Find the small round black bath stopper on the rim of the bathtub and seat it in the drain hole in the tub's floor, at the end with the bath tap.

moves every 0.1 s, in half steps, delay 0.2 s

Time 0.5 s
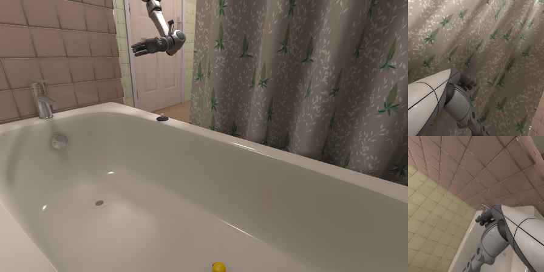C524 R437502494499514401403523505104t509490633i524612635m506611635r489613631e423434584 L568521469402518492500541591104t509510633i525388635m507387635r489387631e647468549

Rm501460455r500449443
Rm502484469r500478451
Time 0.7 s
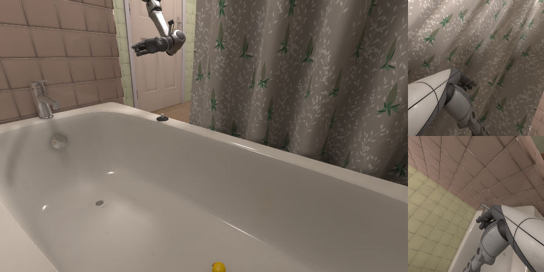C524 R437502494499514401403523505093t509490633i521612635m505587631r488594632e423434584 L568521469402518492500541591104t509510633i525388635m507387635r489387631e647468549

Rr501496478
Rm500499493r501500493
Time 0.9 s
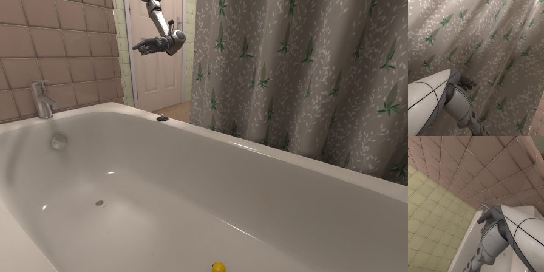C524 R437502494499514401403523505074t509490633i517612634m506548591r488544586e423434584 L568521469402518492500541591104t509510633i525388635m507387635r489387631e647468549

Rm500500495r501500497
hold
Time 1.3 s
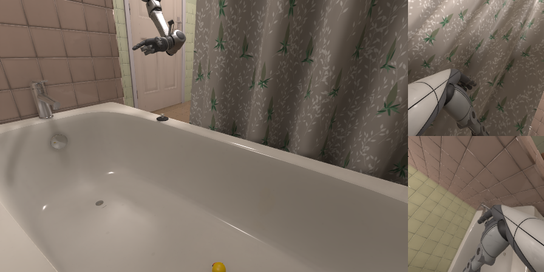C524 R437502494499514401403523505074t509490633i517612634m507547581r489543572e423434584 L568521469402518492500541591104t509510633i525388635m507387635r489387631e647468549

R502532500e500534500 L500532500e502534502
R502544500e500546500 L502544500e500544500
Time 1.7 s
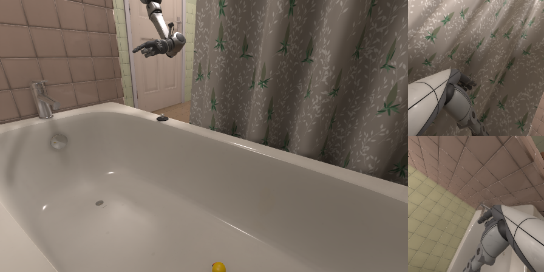C524 R437507494499514401403523505074t509490633i517612634m507547581r489543571e423440584 L568527469402518492500541591104t509510633i525388635m507387635r489387631e647474549

R500542500e500542500 L500542500e500542500
R502540500e500542500 L500542500e500542500
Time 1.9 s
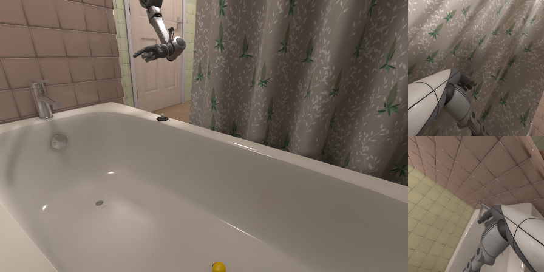C524 R437513494499513401403523505074t509490633i517612634m507547581r489543571e423445584 L568532469402518492500541591104t509510633i525388635m507387635r489387631e646479548

R502542500e500542500 L500542500e500542500
R500540500e500542500 L500540500e502542500
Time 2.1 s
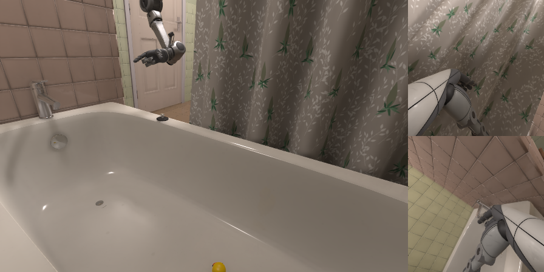C524 R437516494499513401403523504074t509490633i517612634m507547581r489543571e423448584 L568536468402518492500541591104t509510633i525388635m507387635r489387631e646481548

R500540500e500542500 L502542500e500542502
R500538500e500540500 L500540500e500542502
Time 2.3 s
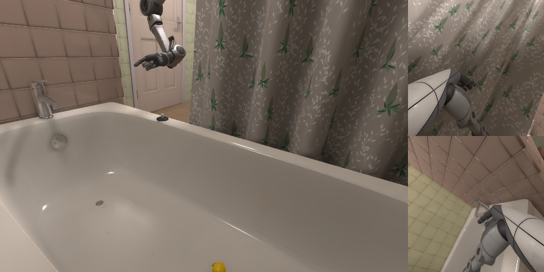C524 R437521494499513401403523505074t509490633i517612634m507547581r489543571e423452584 L568540468402518492500541591104t509510633i525388635m507387635r489387631e646485548

R500540500e500542500 L500540500e500542500
R500536500e498538502 L500534500e504540502
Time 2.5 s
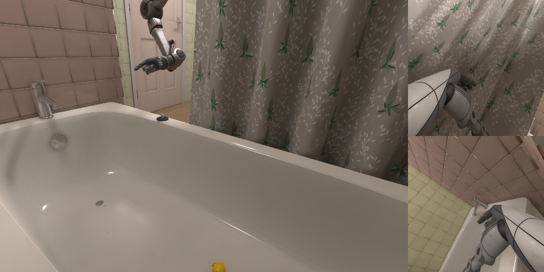C524 R437526494499513401403523505074t509490633i517612634m507547581r489543571e423459584 L568546468402518492500541591104t509510633i525388635m507387635r489387631e646492548

R502524500e496530503 L502524500e507534507
hold
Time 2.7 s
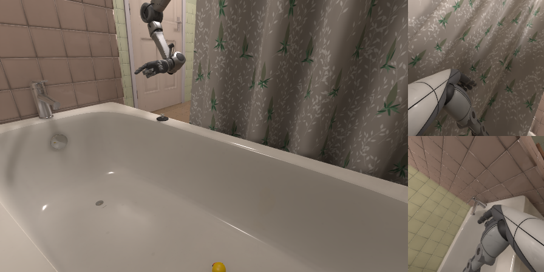C524 R437529494499513401403523505074t509490633i517612634m507547581r489543571e423461584 L568549468402518492500541591104t509510633i525388635m507387635r489387631e646494548

L502502500
hold
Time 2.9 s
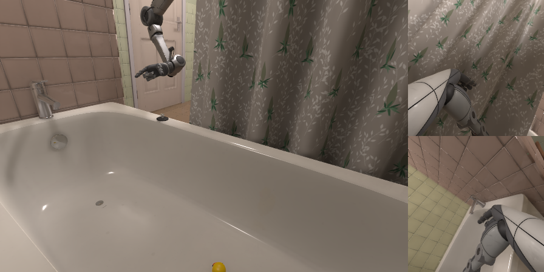C524 R437532494499514401403523505074t509490633i517612634m507547581r489543571e423464584 L568552469402518492500541591104t509510633i525388635m507387635r489387631e647498549

hold
hold
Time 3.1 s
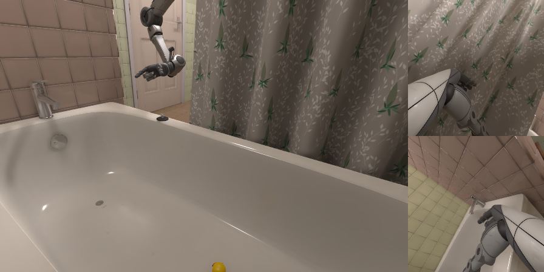C524 R437532494499514401403523505074t509490633i517612634m507547581r489543571e422465585 L568552469402518492500541591104t509510633i525388635m507387635r489387631e647499549

R500500500 L500500500
hold
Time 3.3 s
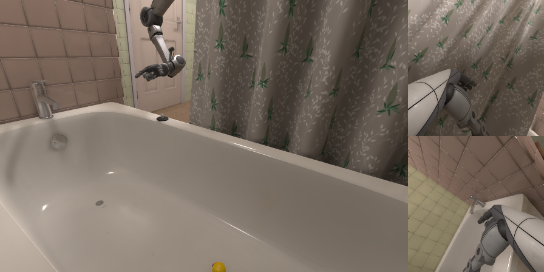C524 R437532494499514401403523505074t509490633i517612634m507547581r489543571e423465584 L568552469402518492500541591104t509510633i525388635m507387635r489387631e647499549

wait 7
R502500500t500502501i499498501
R505508495505494505500t501506501i500491502
R507516489511486509500t502509500i500487501
R510522485517478512500t501510500i500487500
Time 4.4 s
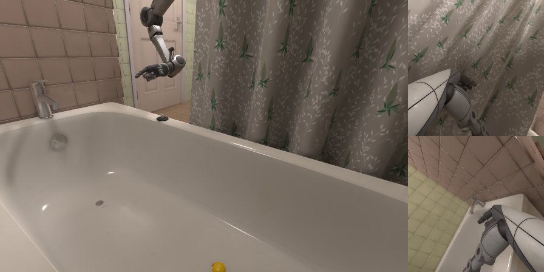C524 R437533494499514401403523504072t509491633i516611634m507547581r489543571e422465584 L568552469402518492500541591104t509510633i525388635m507387635r489387631e647499549

R510526483519474512500i500490499
R512528481520474515500i500495500
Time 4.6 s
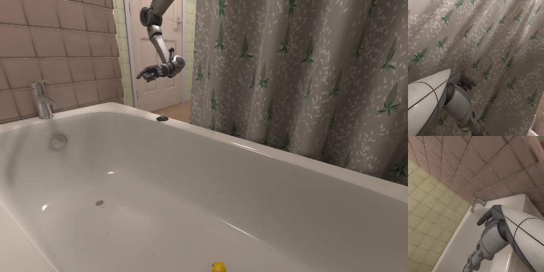C524 R438534492503517402402519501064t509495634i516603636m507547581r489543571e422465583 L568552469402518492500541591104t509510633i525388635m507387635r489387631e647499549

R514530482520474515500t501502498i500495500
R514528482522474515500t501505500i500496501
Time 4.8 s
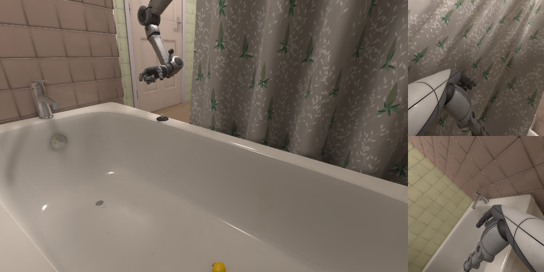C524 R439538490513526404401514491052t511503635i516594635m507547581r489543571e418464579 L568552469402518492500541591104t509510633i525388635m507387635r489387631e647499549

R512528481522472515500t501505500i500497500
R512528481520472515500t501506500
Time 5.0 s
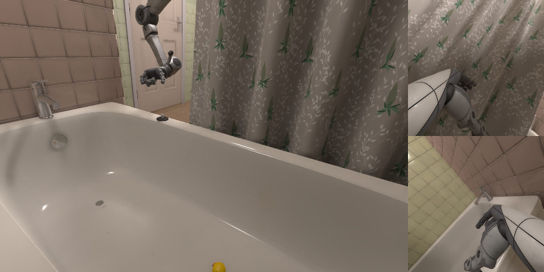C524 R441541489518532407402510485051t511503634i516593635m507547581r489543571e417463578 L568552469402518492500541591104t509510633i525388635m507387635r489387631e647499549

R513526479520474515500t501505500
R515526480520474515500t500501500i500498500
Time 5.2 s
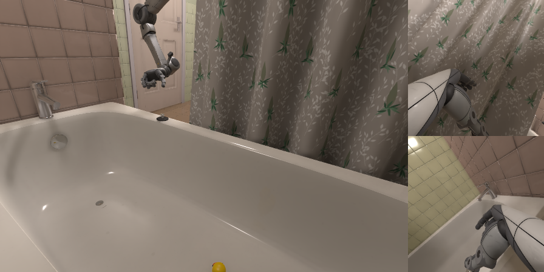C524 R443544487525540412403507476046t511506634i516590636m507547581r489543571e414463575 L568552469402518492500541591104t509510633i525388635m507387635r489387631e647499549

R515528478520474515500t500505500i500494500m500500499r500500499
R513530477522472515500t500501500i499500500r500501500
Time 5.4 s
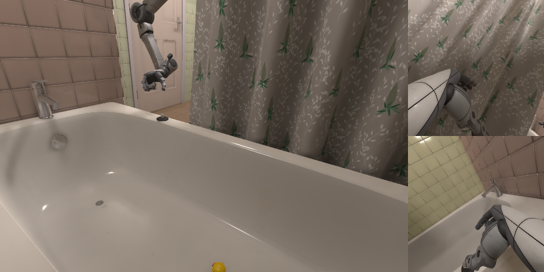C524 R444548485531548418406503467043t512510634i516590635m507547581r489543571e412462571 L568552469402518492500541591104t509510633i525388635m507387635r489387631e647499549

R513530477520474515500i500501500r500501500
R515530476515480510500t500500501i500503500r500500501
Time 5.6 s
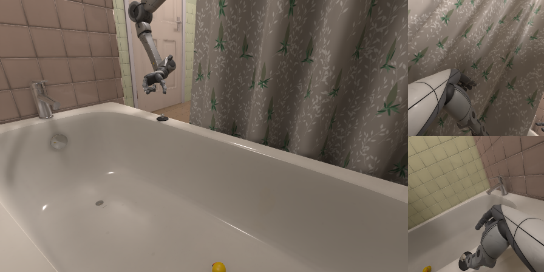C524 R446552482537557426410501456039t512512634i516586635m507547580r489543571e410462566 L568552469402518492500541591104t509510633i525388635m507387635r489387631e647499549

R515530478511488507500t500501500m500500501
R510518487506494503500t500501500i500501500
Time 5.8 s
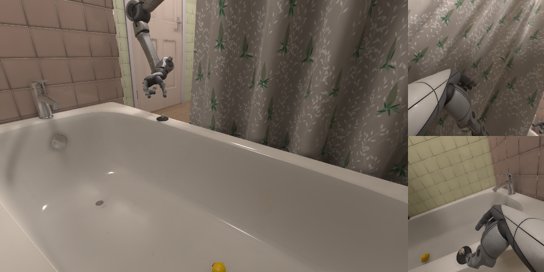C524 R448556481540564434415500448040t512512634i516588635m507547580r489544571e409463563 L568552468402518492500541591104t509510633i525388635m507387635r489387631e647499549

R502506496
hold
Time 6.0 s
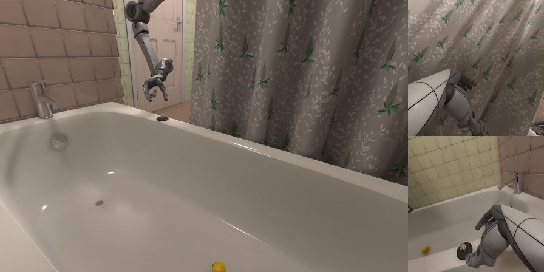C524 R449559479541566437416500445040t512512634i516589635m507547580r489544572e409464562 L568552468402518492500541591104t509510633i525388635m507387635r489387631e647499549

hold
R502498500
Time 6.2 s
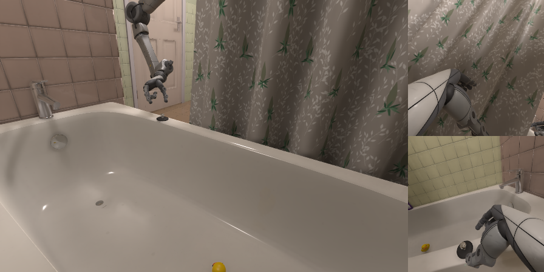C524 R449560478541567438417500444039t512513634i516589635m507547581r489543572e409464561 L568552468402518492500541591104t509510633i525388635m507387635r489387631e647499549

hold
hold
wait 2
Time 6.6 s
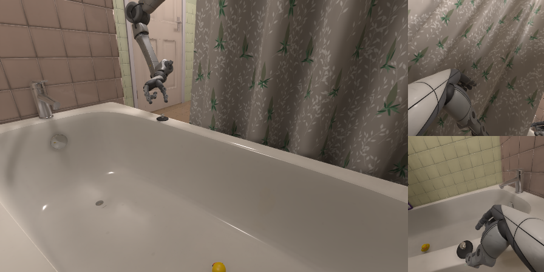C524 R449559478541567438417500445039t512513634i516589635m507547581r489543572e409464561 L568552468402518492500541591104t509510633i525388635m507387635r489387631e647499549

hold
R502498502
hold
R502498500
hold
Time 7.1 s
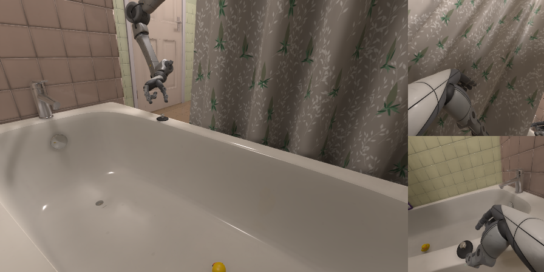C524 R449559478541567438417500445039t512513634i516589635m507547581r489543572e409464561 L568552468402518492500541591104t509510633i525388635m507387635r489387631e647499549

R503504492t500501500i500496500
R506516481t500503500i500495500
R510528465i500495500
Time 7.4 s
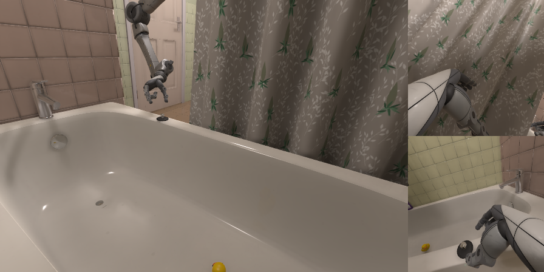C524 R450559478541567438417500445039t512513634i516589635m507547581r489543572e410465561 L568552468402518492500541591104t509510633i525388635m507387635r489387631e647499549

R516540454502500502500i500495500
R518540456t500502500i500495500
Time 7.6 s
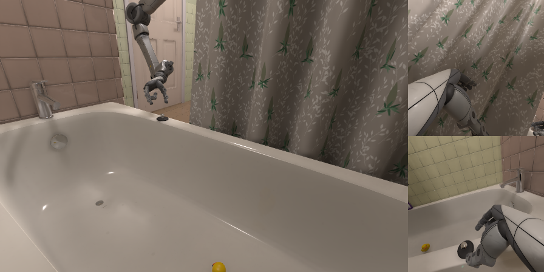C524 R450561476542566438417500444037t512513634i516586635m507547581r489543572e410466560 L568552469402518492500541591104t509510633i525388635m507387635r489387631e647499549

R516534466i500495500
R511524475t500503500i500495500
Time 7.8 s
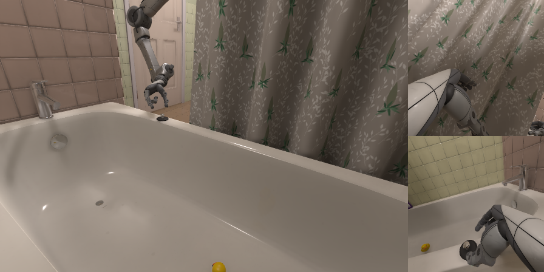C524 R452566470541567438417500444033t513515634i516582635m507547581r489543572e414473556 L568552468402518492500541591104t509510633i525388635m507387635r489387631e647499549

R510518483t501503500i500495500
R507512489t501504500i500495500
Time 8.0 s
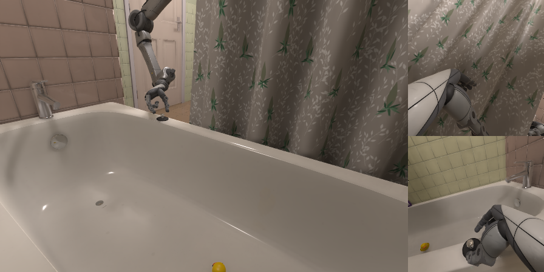C524 R453569468541567438417500444031t513516634i516580635m507547581r489543572e415475555 L568552468402518492500541591104t509510633i525388635m507387635r489387631e647499549

Rt501504500i500495500
Rt501504500i500495500
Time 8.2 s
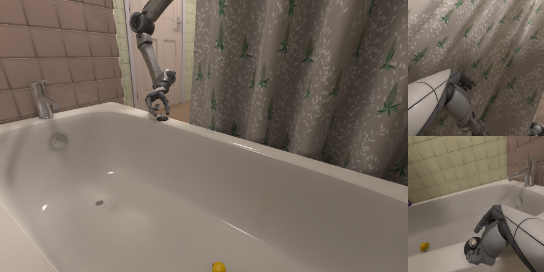C524 R455572465541567438417500444027t513518634i516577635m507547581r489543572e417478553 L568552468402518492500541591104t509510633i525388635m507387635r489387631e647499549

Rt501504500i500495500
Rt501505500i500495500
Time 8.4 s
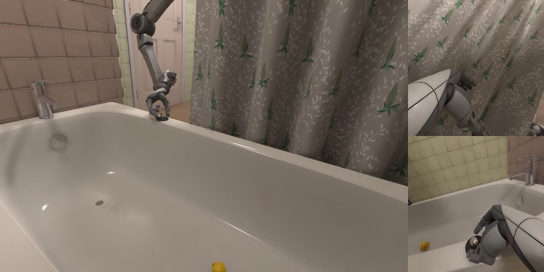C524 R455572465541567438417500444023t514521634i517574636m507547581r489543572e418478553 L568552468402518492500541591104t509510633i525388635m507387635r489387631e647499549

Rt501505500i500495500
Rt501504500i500495500
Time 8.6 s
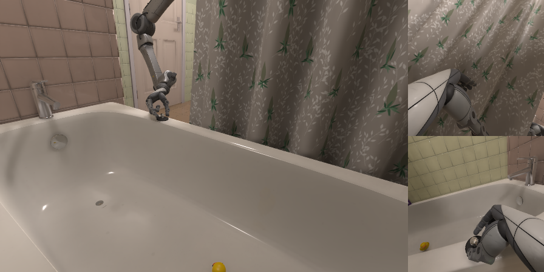C524 R455572465541567438417500444020t514523634i517571636m507547581r489543572e418478553 L568552468402518492500541591104t509510633i525388635m507387635r489387631e647499549

Rt500504500i500494500
Rt501504500i501494500
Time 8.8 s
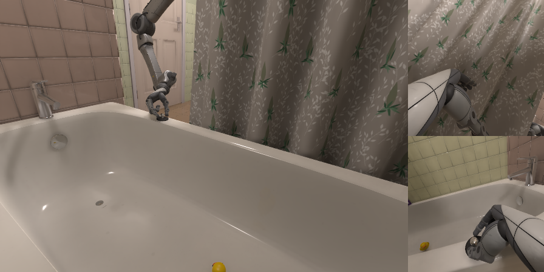C524 R455572465541567438417500444016t515526634i517568636m507547581r489543572e418478553 L568552468402518492500541591104t509510633i525388635m507387635r489387631e647499549

Rt501505500i501494500
Rt500501500i500498500
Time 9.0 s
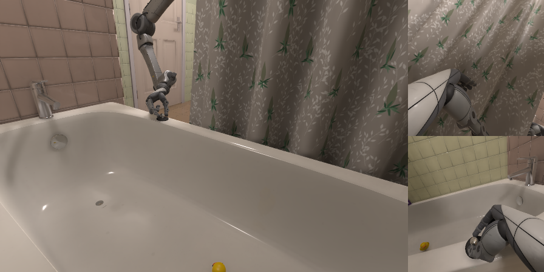C524 R455572465541567438417500444011t515528634i517564636m507547581r489543572e418478553 L568552468402518492500541591104t509510633i525388635m507387635r489387631e647499549

Rt501506498i501493497m500500499r500500499
Rt501511497i502488495m500500496r500500497
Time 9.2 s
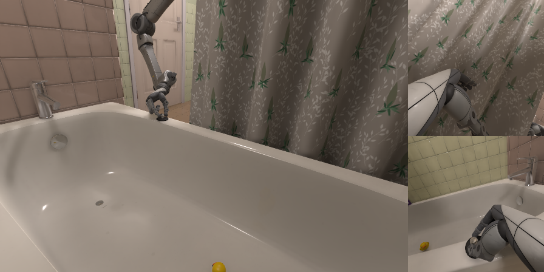C524 R455572465541567438417500444009t515529634i517563636m507547581r489543572e418478553 L568552468402518492500541591104t509510633i525388635m507387635r489387631e647499549

R498494502t501515496i502486494 L500494500
R496486501t501515496i502487495m500500496r500500497 L500486500
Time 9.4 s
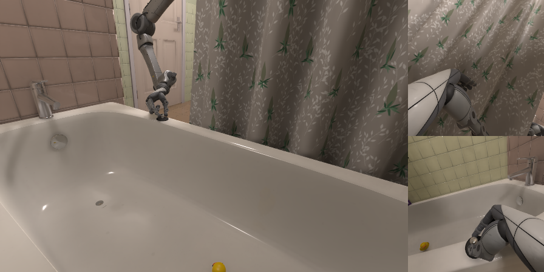C524 R455572465541567438417500444009t515529634i517562636m507547580r489544572e418478553 L568552468402518492500541591104t509510633i525388635m507387635r489387631e647499549

R491476495t501516496m500500497r500500497 L502470500
R482470486t501515496m500500497r500500497 L502450502
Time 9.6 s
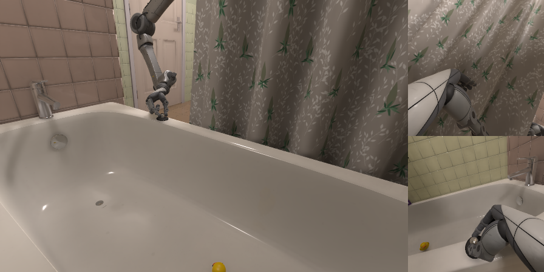C524 R454571465541567439417500444008t515530634i517561635m507547577r489544569e417477553 L568551468402518492500541591104t509510633i525388635m507387635r489387631e647498549

R461470471t501515496m500500497r500500497 L502430502
R443472453t501515496m500500497r500501497 L500414502
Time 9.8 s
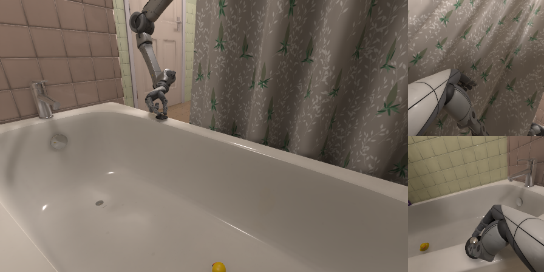C524 R453569464541567439417500445008t515530634i517561635m507547575r489544567e415475553 L568548468402518492500541591104t509510633i525388635m507387635r489387631e650497552

R429480439t501515496m500500497r500501497 L500404500
R422486430t501515496m500500497r500501497 L502400500
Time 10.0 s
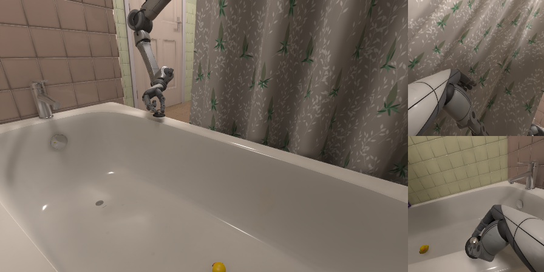C524 R448566461541567438417500445008t515530634i517561635m507547573r489544565e412472550 L568540468402518492501541591104t509510633i525388635m507387635r489387631e653494555

R420492428t501515496m500500497r500501497 L502400502
R420496428t501515496m500501497 L502400500
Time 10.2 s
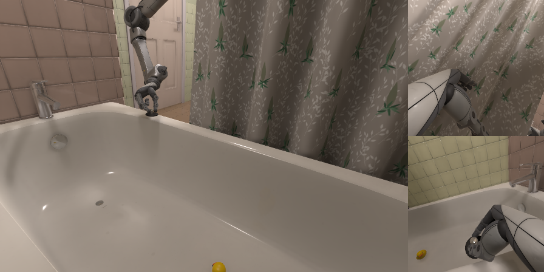C524 R441564454541567438417500444008t515530634i517561635m507548571r489545563e409470546 L568530468402519493501541591104t509510633i525388635m507387635r489387631e657490558

R428498433506500499500t501515496r500501499 L500408500
R439496442519500496500t501515496r500501499 L502422502
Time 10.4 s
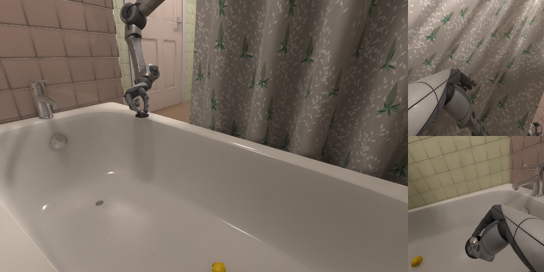C524 R434564448541567438417500444008t515530634i517561635m507548570r489545562e408469543 L568522468402519492501541591104t509510633i525388635m507387635r489387631e659489559

R453496454529502492500t501515496e475462444 L502440502
R464496463534502488500t501515496e468446430 L502460502
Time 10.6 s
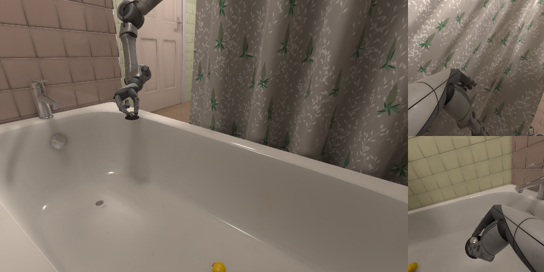C524 R425564439542569441417503444009t515530634i517561635m507549568r489546561e406466535 L568510468402519492501541591104t509510633i525388635m507387635r489387631e663485562

R470496468534506486500t501515496e470440418 L502478500
R469496470532510486500t501515496e475436410
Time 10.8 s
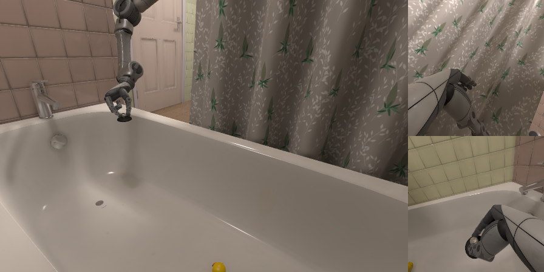C524 R420564434545573448417512446009t515530634i517561635m507549568r489546560e403461528 L568504468402518492501541591104t509510633i525388635m507387635r489387631e664484562

R469496472530514484500t501515496e483438407
R465496472526520483500t501515496e493444410
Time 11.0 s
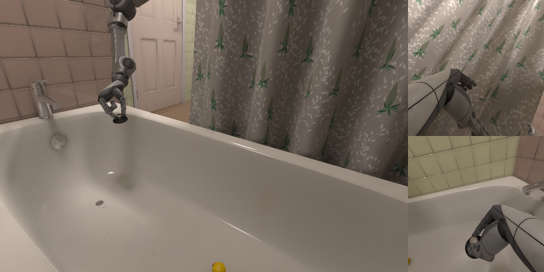C524 R418564431548576456417524450009t515530634i517561635m507549568r489546560e400455519 L568502468402518492501541591104t509510633i525388635m507387635r489387631e664484562

R463496471522526485500t501515496e500452417
R465496472516530488500t501515496e505460424
